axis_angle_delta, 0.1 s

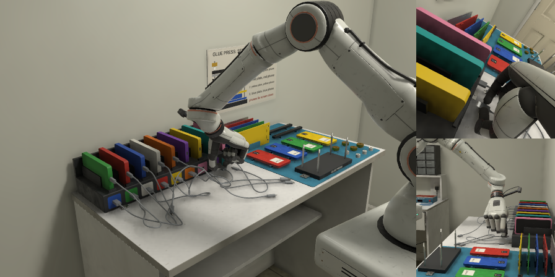R 723 41 19, 16 1 -99, 14 -99 1, 1, tips 26 51 155, 26 82 156, 9 64 89, -15 61 79, -32 60 72. Base. Camera -288 748 572, 79 -51 -34, -55 -84 -2

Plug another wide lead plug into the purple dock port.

gripper: 0.0; thumb: 0.1 0.6 -0.3; index: 0.1 -0.4 -0.2; middle: 0.0 0.0 0.0; ring: 0.0 0.0 0.0; little: 0.1 0.0 0.0
base: 0.0 0.0 0.0
